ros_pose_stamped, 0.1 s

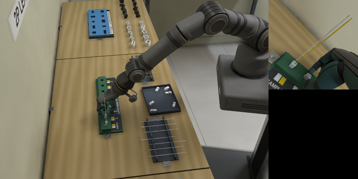R 605 259 837, 4 4 -100, 97 22 5, 9, tips 12 24 105, 13 55 106, 6 37 58. Base. Camera 364 1084 1647, 12 -77 -63, -99 -16 0
pose: {position: {x: 0.6055, y: 0.2586, z: 0.8369}, orientation: {x: 0.624, y: 0.781, z: 0.029, w: 0.001}}
gripper: {position: 0.0092}
thumb: {thumb_x: 0.0123, thumb_y: 0.0241, thumb_z: 0.1046}
index: {index_x: 0.0128, index_y: 0.0549, index_z: 0.1057}
middle: {middle_x: 0.0057, middle_y: 0.0368, middle_z: 0.0580}
base: {forward: 0.0000, left: 0.0000, turn_left: 0.000}

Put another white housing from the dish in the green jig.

pose: {position: {x: 0.6057, y: 0.2585, z: 0.8423}, orientation: {x: 0.624, y: 0.781, z: 0.029, w: 0.001}}
gripper: {position: 0.0095}
thumb: {thumb_x: 0.0124, thumb_y: 0.0238, thumb_z: 0.1046}
index: {index_x: 0.0123, index_y: 0.0546, index_z: 0.1059}
middle: {middle_x: 0.0057, middle_y: 0.0369, middle_z: 0.0598}
base: {forward: 0.0001, left: 0.0000, turn_left: 0.000}
